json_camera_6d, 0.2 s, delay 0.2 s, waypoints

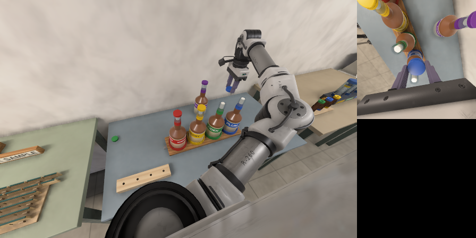R 280 -167 641, -1 67 74, -15 -74 66, 42. Base. Head -20 48. Camera 1452, 0 -67 -74
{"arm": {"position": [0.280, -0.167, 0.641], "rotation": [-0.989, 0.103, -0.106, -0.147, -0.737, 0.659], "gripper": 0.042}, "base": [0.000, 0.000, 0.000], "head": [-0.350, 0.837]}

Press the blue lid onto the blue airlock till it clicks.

{"arm": {"position": [0.356, -0.142, 0.651], "rotation": [-0.990, 0.103, -0.099, -0.143, -0.737, 0.660], "gripper": 0.032}, "base": [0.000, 0.000, 0.000], "head": [-0.348, 0.837]}
